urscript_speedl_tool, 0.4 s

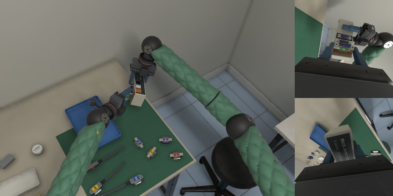R -24 1051 832, -31 93 -22, 95 32 0, 50. L -63 1009 725, 49 34 80, 31 -93 20, 59. Camera 2022, 2 82 58, 100 -3 0

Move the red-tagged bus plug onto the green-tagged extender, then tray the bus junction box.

speedl(in_tool([0.001, 0.002, -0.001, 0.00, 0.00, 0.00]), a=5) # right
rq_move(163) # right
speedl(in_tool([-0.005, -0.005, 0.004, 0.00, 0.00, 0.00]), a=5) # left
rq_move(142) # left
